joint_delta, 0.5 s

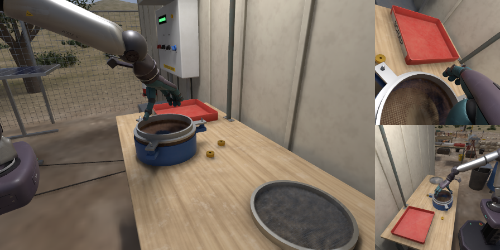R joints 60 21 48 103 18 37 -58, 529 -76 937, 0 0 -100, 88 48 0, 96, tips 15 -31 112, 21 123 113, 4 123 115, -12 123 111, -28 118 92. Torso joints 557. Base. Camera 243 -674 1162, 50 77 -39, 83 -56 -4

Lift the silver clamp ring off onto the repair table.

R483557487524482438474500t500502501i500498501m500497502r500498501l500500500 B500500500
